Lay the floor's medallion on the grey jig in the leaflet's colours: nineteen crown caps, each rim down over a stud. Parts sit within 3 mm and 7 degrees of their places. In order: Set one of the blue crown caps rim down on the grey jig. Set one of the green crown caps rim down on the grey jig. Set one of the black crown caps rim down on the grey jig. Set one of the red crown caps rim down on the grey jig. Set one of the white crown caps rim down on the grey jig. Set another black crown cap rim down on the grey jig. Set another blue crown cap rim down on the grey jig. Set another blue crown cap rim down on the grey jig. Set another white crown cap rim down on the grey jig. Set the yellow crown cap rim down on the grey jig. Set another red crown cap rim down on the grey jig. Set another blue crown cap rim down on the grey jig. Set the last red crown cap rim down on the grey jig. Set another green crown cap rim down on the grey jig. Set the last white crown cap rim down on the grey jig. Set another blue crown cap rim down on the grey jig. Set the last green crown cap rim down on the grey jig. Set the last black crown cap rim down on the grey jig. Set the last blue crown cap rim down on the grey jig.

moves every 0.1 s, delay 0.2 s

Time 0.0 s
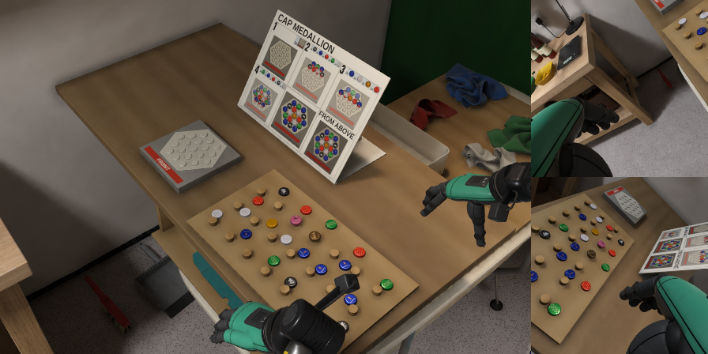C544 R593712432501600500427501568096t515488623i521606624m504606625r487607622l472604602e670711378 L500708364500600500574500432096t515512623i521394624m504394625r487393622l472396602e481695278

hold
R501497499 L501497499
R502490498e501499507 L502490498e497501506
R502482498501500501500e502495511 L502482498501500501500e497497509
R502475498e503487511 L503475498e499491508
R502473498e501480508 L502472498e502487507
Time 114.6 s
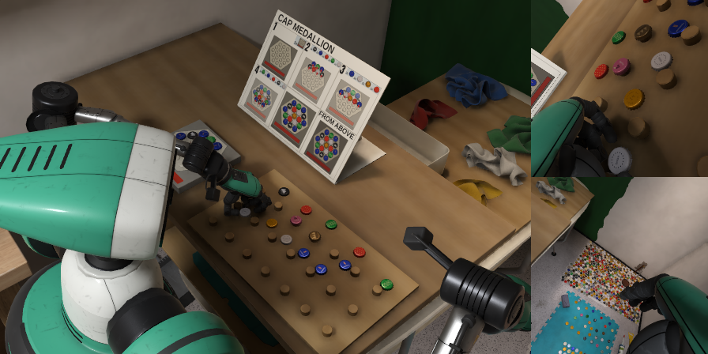C544 R578674350499600500582501557096t515488623i521606624m504606625r487607622l472604602e513672283 L490764485497600500402497481018t517476607i517430607m506457574r490460566l478461560e387697501

Li500505500
Lt500498500i500504501
Lt500501499i500501500
Lt500498498i500502499m500500498r500500498l500499498
Lm500500497r500500497l501500497
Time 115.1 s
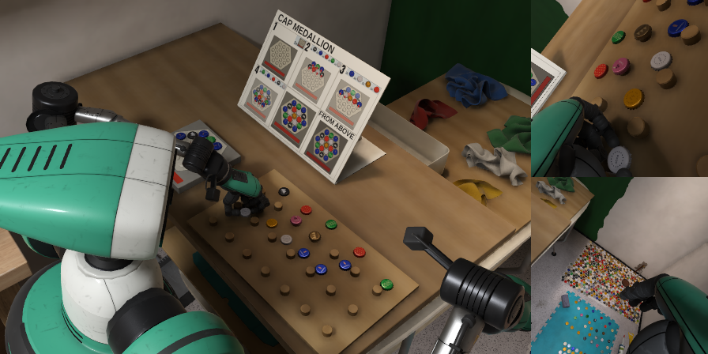C544 R578674350499600500582501557096t515488623i521606624m504606625r487607622l472604602e513672283 L490764485497600500402497481013t517474607i517435608m506457574r490460566l478461560e387697501

Lt500496499i500503499m500500497r500500497l501500497
L500498500t500497499m500500497r500500497l501500498
L500495500m500500497r500500497l500499498
L500488500m500500497l500499498
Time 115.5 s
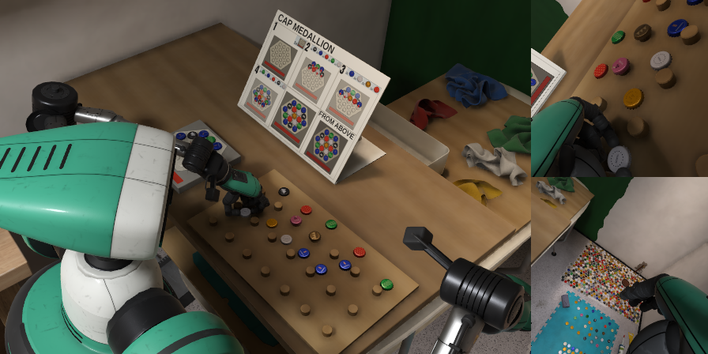C544 R577674350499600500582501557096t515488623i521606624m504606625r487607622l472604602e513672283 L490764484497600500402497481013t518473606i517435607m506457571r490460563l479461557e387697501

L499484501
L495486507m500499498r500499498l500499499
L491493514
L483497525
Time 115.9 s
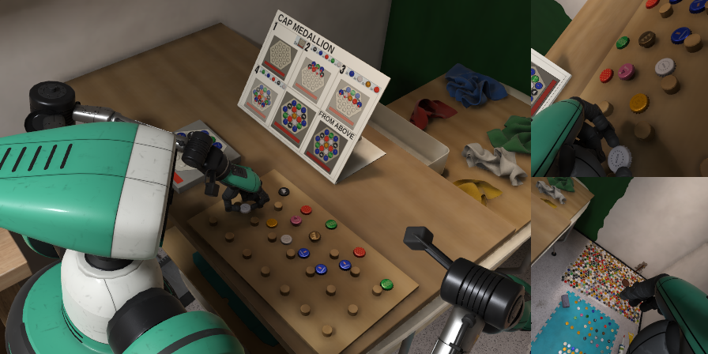C544 R578674350499600500582501557096t515488623i521606624m504606625r487607622l472604602e513672283 L490760485497600500402497481012t518473606i517434608m506456567r490460560l479460554e386696500

L477499534
L471498541
L469497544
L468496546
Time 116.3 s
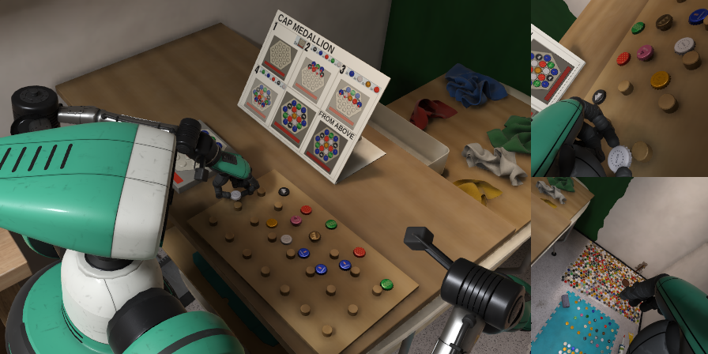C544 R578674351499600500582501557096t515488623i521606624m504606625r487607622l472604602e513672283 L484759494497600500402497481013t518473607i517434608m506455566r490459559l478459554e378697497

L469497546
L468498546500500500500
L468499546e487503490
Re500501500 L468499547e491505493
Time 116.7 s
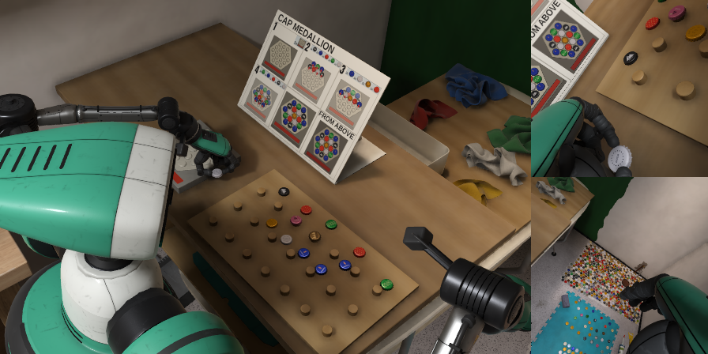C544 R578674350499600500582501557096t515488623i521606624m504606625r487607622l472604602e513672283 L470757514497600500402497481013t518473606i517434608m506455566r490459559l478459554e368697491

L469500546
L471499544
L473501539
L479500530
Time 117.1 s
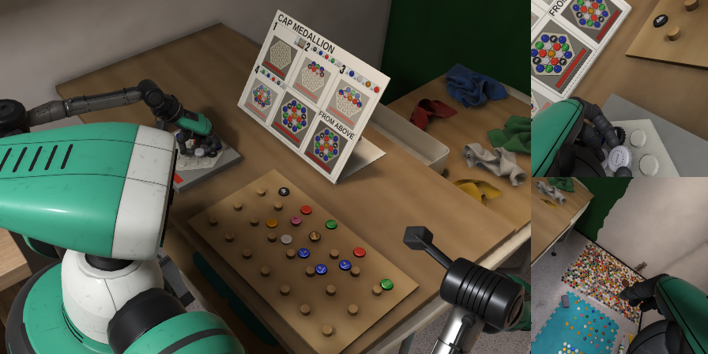C544 R578674351500600500582500557096t515488623i521606624m504606625r487607622l472604602e513672283 L458757531497600500402497481013t518473606i517434608m506455566r490459559l478459554e364699487

L486501520
L493501510t499499499i501505498
hold
hold
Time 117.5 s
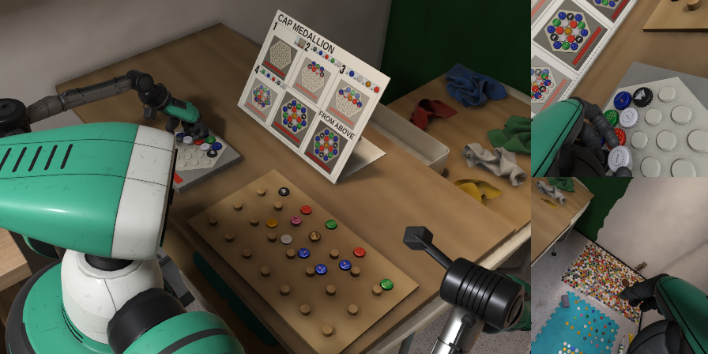C544 R578674351499600500582501557096t515488623i521606624m504606625r487607622l472604602e513672283 L449758544497600499402497481013t518473606i517434608m506455566r490459559l478459554e364698488

hold
L500503500
L500505500
hold
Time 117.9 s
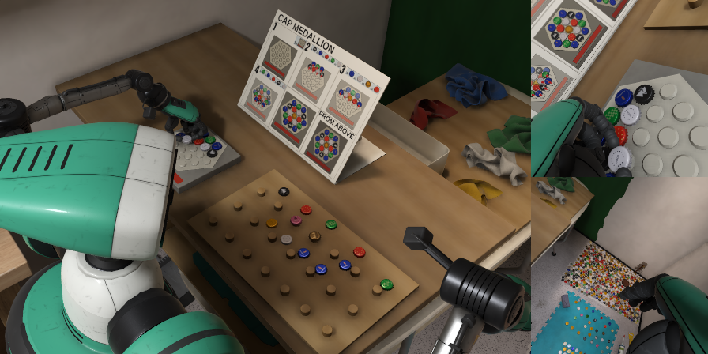C544 R578674350499600500582501557096t515488623i521606624m504606625r487607622l472604602e513672283 L449758544497600500402497481013t517473607i518435608m506455566r490459559l478459554e364698488

hold
hold
Lt500499499i500502499
Lt500499500i500501500
Lt500501500i500499500
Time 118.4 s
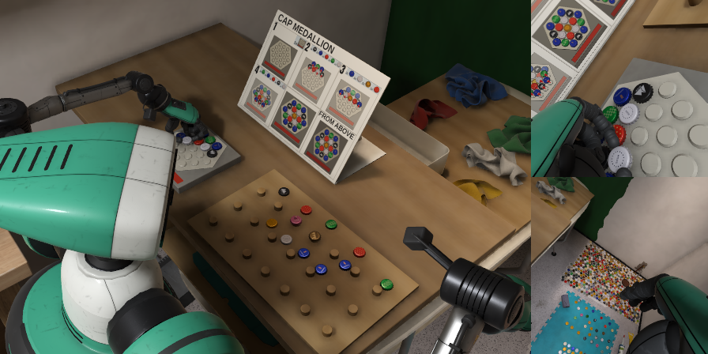C544 R578674350499600500582501557096t515488623i521606624m504606625r487607622l472604602e513672283 L449759544497600500402497481013t517473607i518435607m506455566r490459559l478459554e364698488

L500499500t500502500i500498500
L500496500t500503500i500497500
L500493499t499504500i499496500
L504494495500502499500t499505499i499494500m500501504r500500502l500500502
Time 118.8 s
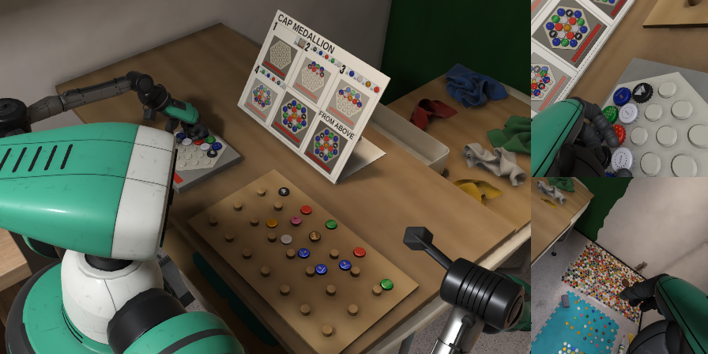C544 R578674351499600500582501557096t515488623i521606624m504606625r487607622l472604602e513672283 L449759544497600500402497481015t517475607i518434607m506455566r490459559l478459554e364698488

L509497489500504500500i499495500m500501505r500502503
L517499480500507500500m500500505r500502503
L523499472500509500500m500500504r500501503l500500502
L529499465500511500500
